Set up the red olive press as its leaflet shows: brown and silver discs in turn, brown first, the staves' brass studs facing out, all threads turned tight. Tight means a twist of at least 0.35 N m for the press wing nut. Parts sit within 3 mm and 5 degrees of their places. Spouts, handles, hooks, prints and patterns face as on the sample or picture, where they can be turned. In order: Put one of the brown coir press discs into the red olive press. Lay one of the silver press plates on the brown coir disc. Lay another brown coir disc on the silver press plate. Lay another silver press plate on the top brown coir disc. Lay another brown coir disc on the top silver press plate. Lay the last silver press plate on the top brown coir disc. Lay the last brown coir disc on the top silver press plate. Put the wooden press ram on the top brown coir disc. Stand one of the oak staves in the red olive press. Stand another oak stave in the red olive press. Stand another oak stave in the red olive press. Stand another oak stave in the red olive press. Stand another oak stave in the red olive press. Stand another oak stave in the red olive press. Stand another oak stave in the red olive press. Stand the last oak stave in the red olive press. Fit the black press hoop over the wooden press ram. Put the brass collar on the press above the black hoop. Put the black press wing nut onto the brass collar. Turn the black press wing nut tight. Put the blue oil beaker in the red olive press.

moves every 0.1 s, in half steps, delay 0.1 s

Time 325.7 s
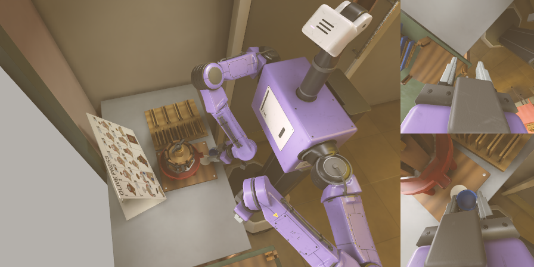C559 R518764373442576528543500590043e509659395 L540712294500600500571500571047e603677242

hold
R489502498
R475504494
R460508490
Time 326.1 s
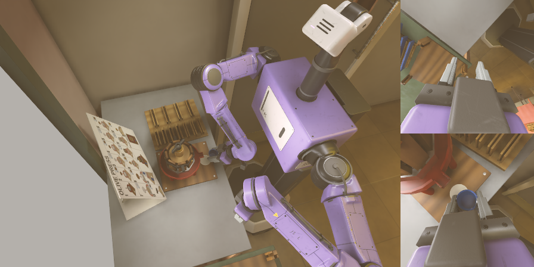C559 R518765373442577527542500591043e509660395 L540712294500600500571500571047e603677242

R454510487
R461514487
R473516491
R488512496
